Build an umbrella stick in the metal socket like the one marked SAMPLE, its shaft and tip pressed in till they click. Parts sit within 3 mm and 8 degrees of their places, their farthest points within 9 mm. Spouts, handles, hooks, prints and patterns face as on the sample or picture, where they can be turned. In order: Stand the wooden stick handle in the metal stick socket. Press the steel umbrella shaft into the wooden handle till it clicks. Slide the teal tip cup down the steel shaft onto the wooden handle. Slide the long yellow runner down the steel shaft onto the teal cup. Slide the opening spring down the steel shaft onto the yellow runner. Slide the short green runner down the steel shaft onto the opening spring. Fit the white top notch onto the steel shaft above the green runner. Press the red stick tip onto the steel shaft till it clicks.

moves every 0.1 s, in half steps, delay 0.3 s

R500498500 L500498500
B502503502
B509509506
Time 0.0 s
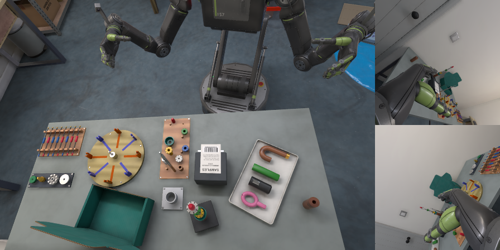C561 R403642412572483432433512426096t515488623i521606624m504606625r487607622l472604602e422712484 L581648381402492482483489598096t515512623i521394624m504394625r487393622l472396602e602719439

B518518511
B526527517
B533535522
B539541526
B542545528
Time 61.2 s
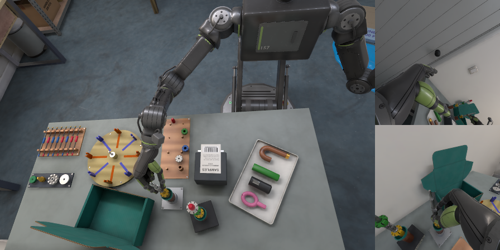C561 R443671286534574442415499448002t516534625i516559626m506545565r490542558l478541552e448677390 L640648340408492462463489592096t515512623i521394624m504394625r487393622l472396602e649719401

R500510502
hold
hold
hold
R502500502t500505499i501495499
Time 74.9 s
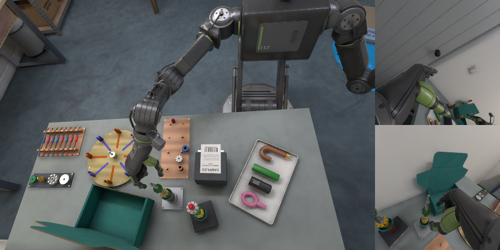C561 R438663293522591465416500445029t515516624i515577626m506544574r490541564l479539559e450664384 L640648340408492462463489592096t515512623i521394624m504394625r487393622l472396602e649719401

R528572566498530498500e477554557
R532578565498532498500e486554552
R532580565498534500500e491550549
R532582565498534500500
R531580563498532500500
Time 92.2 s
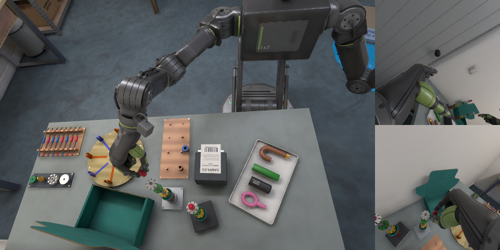C561 R439639291521592467414500448002t515534625i516558626m507544565r490542557l478541552e455643379 L640648340408492462463489592096t515512623i521394624m504394625r487393622l472396602e648719402

R499498504
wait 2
R500498502
hold
R502498500
R507498493502498500500
R511498486
R514500482502500500500
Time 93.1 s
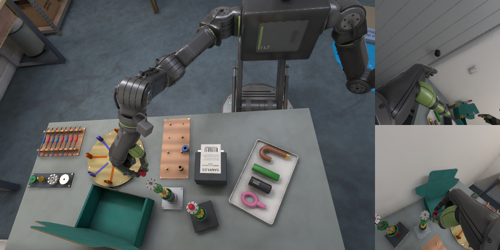C561 R438639291521592466414500448002t515534625i516558626m507544565r490542557l478541552e455644379 L640648340408492462463489592096t515512623i521394624m504394625r487393622l472396602e648719402

R516502483
R513500486502500498500
R508500489
R503502494
R502508498
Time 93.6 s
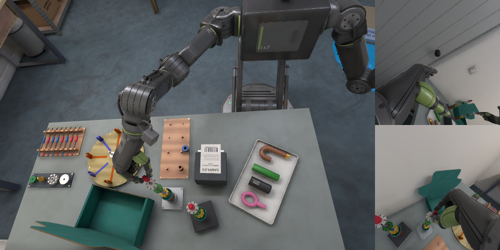C561 R442640287521593468415501448002t515534625i516558626m507544565r490542557l478541552e459641377 L640648340408492462463489592096t515512623i521394624m504394625r487393622l472396602e648719402

R500512502
R499512504
R499506504
hold
R500498502
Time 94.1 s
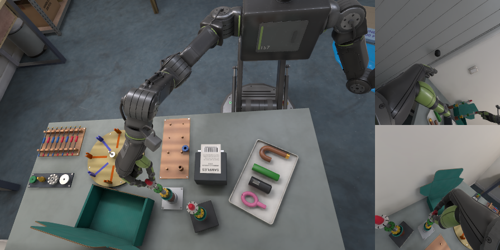C561 R442642285521593469415502448002t515534625i516558626m507544565r490542557l478541552e461641376 L640648340408492462463489592096t515512623i521394624m504394625r487393622l472396602e648719402

hold
Rt502512496i501490497
R500506502t503520493i503483494m500500501r500500501l500500501
R500514502t504526490i505476490m500501500r500501500
R500518502i505475489m500501499r500501499l500501500
R500520502t503525490l500501499
R498526502m500500498
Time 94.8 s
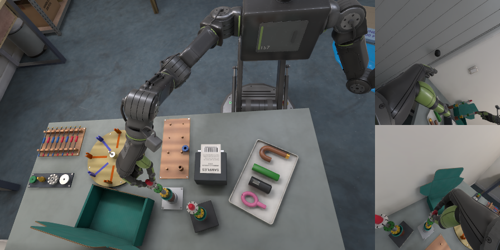C561 R442644286521593469415502448002t515535624i516559626m507544565r490542557l478541552e460643376 L640648340408492462463489592096t515512623i521394624m504394625r487393622l472396602e648719402

R498530500r500500499
R496536497
R496540497
hold
hold
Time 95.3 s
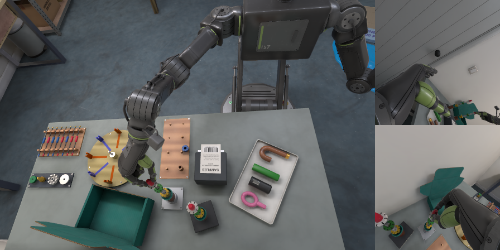C561 R443645286521592467415501448001t517535624i516558626m507545563r490543557l478542552e459646376 L641648341408492462463489592096t515512623i521394624m504394625r487393622l472396602e648719402

hold
R495528495t500523491l501500499
R495516495t500521492i504478491
R497508495t500519493i504480492
R498498498t500518494i503481493
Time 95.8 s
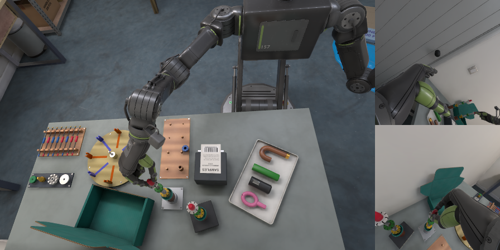C561 R443645286521592466415500447001t518535624i516558626m507545563r490543556l478542551e458647377 L641648341408492462463489592096t515512623i521394624m504394625r487393622l472396602e648719402

R498490500i502482493
R500484502t501517494i500482493
Rt503517494i502483493
R501490504
Ri503484494
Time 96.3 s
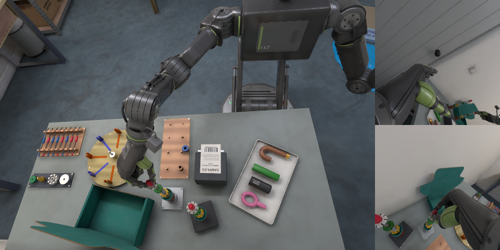C561 R442644285521593469415502448002t515535625i516558626m507545563r490543556l478542551e460643376 L640648340408492462463489592096t515512623i521394624m504394625r487393622l472396602e648719402

hold
Rt503512496i502488496
R500502502t501504499i500496499
R500506502t500499500i500501500
R500504502t500497500i500503500
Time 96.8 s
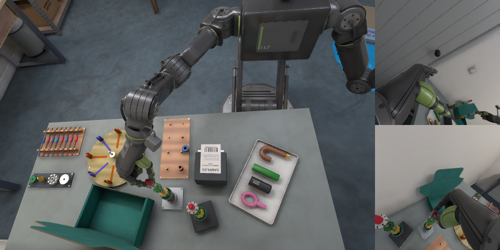C561 R442643286521593469415502448002t515535625i516558626m507545563r490543556l478542551e461642376 L640648340408492462463489592096t515512623i521394624m504394625r487393622l472396602e649719402

Rt500495500i500505500
Rt500489499i499511499m500499505r500498503l500498504
Rt500492500i499509500m500499504r500497504l500499503
Rt500495500m500499508r500498506l501498506
Ri500501500m499500506l500499503
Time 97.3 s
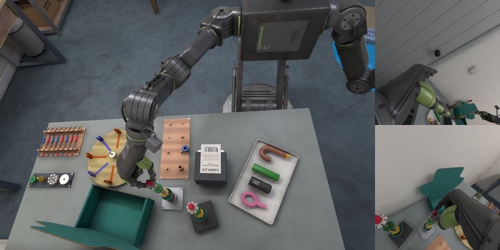C561 R442644285521593469415502448007t515531625i516561626m507545563r490543556l478542551e460643376 L640648340408492462463489592096t515512623i521394624m504394625r487393622l472396602e649719402

R496494509t500490500i500510500m499500506r500500503e490498508
R487488524t500481500i500519500m500500503r500500502l500500502
R478480541m500500502r500500502
R470474551r500500502
R464466560m500500501r500500502l501500502
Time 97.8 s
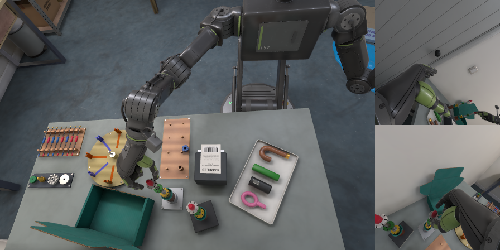C561 R442644286521593469415502448020t515522625i515572626m506544572r490540562l478539556e459643376 L640648340408492462463489592096t515512623i521394624m504394625r487393622l472396602e648719402

R460462570r500500502
R457460573
R460460572
R466466561
R475476544
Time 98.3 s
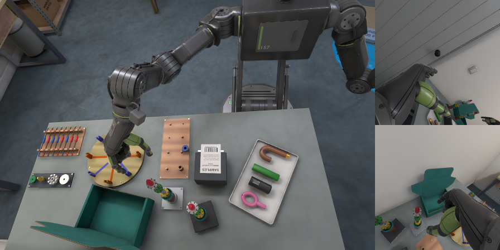C561 R434637300521593469415502448047t515504625i515589626m506543574r490540565l479539559e450644384 L640648340408492462463489592096t515512623i521394624m504394625r487393622l472396602e648719402

R487486526
hold
hold
hold
hold
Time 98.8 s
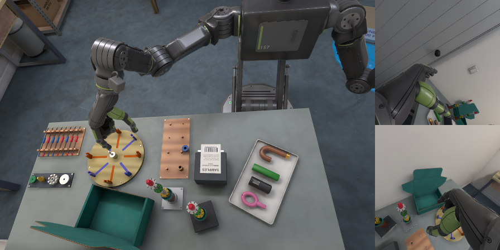C561 R425630314521593469415502448047t515504625i515589626m506543574r490540566l479539559e444642390 L640648340408492462463489592096t515512623i521394624m504394625r487393622l472396602e648719402

hold
R502496502
hold
hold
hold
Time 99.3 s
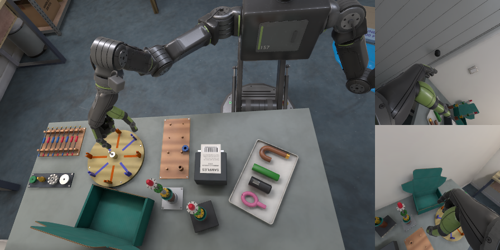C561 R425629314521593469415502448047t515504625i515589626m506543574r490540566l479539559e444642390 L640648340408492462463489592096t515512623i521394624m504394625r487393622l472396602e648719402

hold
hold
hold
hold
hold
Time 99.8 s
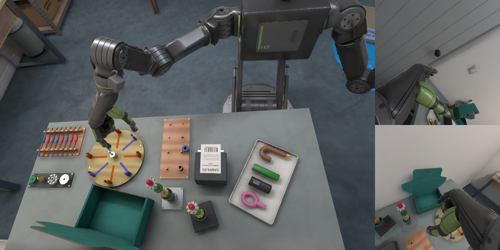C561 R426629314521593469415502448047t515504625i515589626m506543574r490540566l479539559e444642390 L640648340408492462463489592096t515512623i521394624m504394625r487393622l472396602e648719402

done
